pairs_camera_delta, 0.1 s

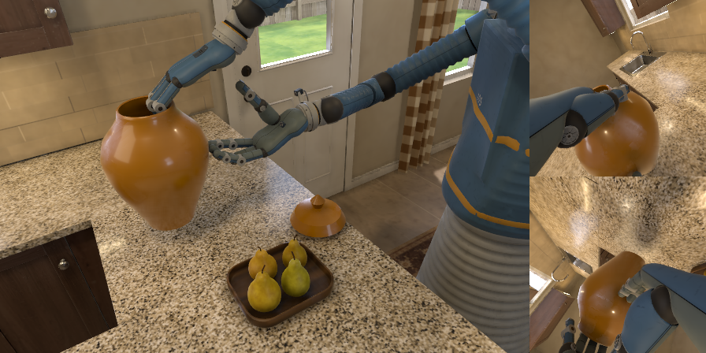R -101 -161 1029, -80 -25 -55, -45 85 27, 154, tips 26 -18 196, 37 168 198, 7 168 200, -22 168 194. L -191 -150 1004, -4 86 51, 92 -16 35, 0, tips 106 -152 127, 41 -129 167, 8 -136 178, -24 -126 169. Camera 756, -7 -84 -54

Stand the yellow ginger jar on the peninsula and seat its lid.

R: position x=-1 y=+25 z=-63 rotation rx=-1.1 ry=-4.9 rz=-1.4 thumb thumb_x=+0 thumb_y=+0 thumb_z=+0 index index_x=+0 index_y=+3 index_z=-1 middle middle_x=+0 middle_y=+0 middle_z=+0 ring ring_x=+0 ring_y=+0 ring_z=+0 | L: position x=+2 y=+21 z=-71 rotation rx=-2.2 ry=-5.2 rz=-0.3 thumb thumb_x=-1 thumb_y=+1 thumb_z=+0 index index_x=+0 index_y=+5 index_z=-3 middle middle_x=+0 middle_y=+0 middle_z=-1 ring ring_x=+0 ring_y=+4 ring_z=-2
